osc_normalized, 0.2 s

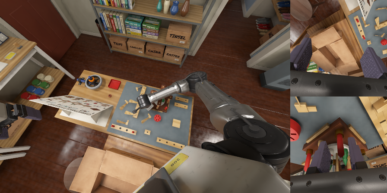R 376 -181 106, 4 -25 -97, 99 17 0, 36. L 475 287 502, 0 0 -100, 0 -100 0, 94. Base. Head -35 68. Camera 207 -33 833, 31 -22 -93, -57 -82 0

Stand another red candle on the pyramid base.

[-0.060, 0.144, 0.074, 0.090, 0.028, 0.062, 0.24, 0.000, 0.000, 0.000, 0.000, 0.000, 0.000, -1.00, 0.000, 0.000, 0.000, 0.000, 0.000]
